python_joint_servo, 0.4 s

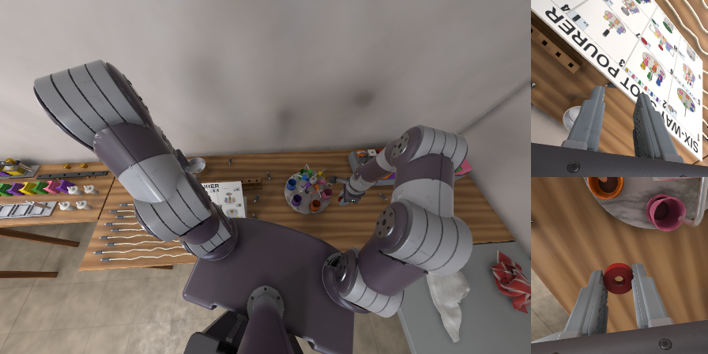R joints 7 26 45 93 -2 15 79, 396 -228 174, 0 -1 -100, 100 10 0, 28. L joints 53 1 30 118 0 31 1, 229 416 329, 0 0 -100, -81 58 0, 32. Torso joints 885. Base. Camera 5 20 923, 47 14 -87, 29 -96 0
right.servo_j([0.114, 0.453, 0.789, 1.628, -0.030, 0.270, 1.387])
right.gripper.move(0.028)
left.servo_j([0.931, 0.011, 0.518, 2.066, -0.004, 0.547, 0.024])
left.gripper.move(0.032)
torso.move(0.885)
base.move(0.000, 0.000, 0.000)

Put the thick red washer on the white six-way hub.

right.servo_j([-0.099, 0.437, 0.671, 1.559, 0.000, 0.474, 1.570])
right.gripper.move(0.000)
left.servo_j([0.932, 0.012, 0.518, 2.066, -0.002, 0.548, 0.022])
